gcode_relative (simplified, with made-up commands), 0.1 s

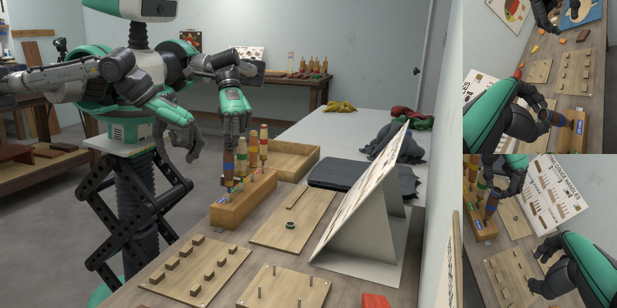R 437 -384 255, 0 0 -100, 82 57 0, 34, tips 15 22 125, 24 71 126, 6 71 126, -10 41 66, -21 39 59. L 450 -172 231, -1 1 -100, -65 76 1, 18, tips 15 -30 124, 24 -63 125, 6 -63 125, -10 -43 56, -22 -42 51. Base. Camera 901 -1038 524, -43 84 -32, 89 45 0

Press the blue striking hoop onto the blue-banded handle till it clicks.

T1 G91 G1 X0.0 Y0.0 Z0.0 A0.0 B0.0 C0.0 S33.9
T2 G91 G1 X0.0 Y0.0 Z0.0 A0.0 B0.0 C0.0 S3.4
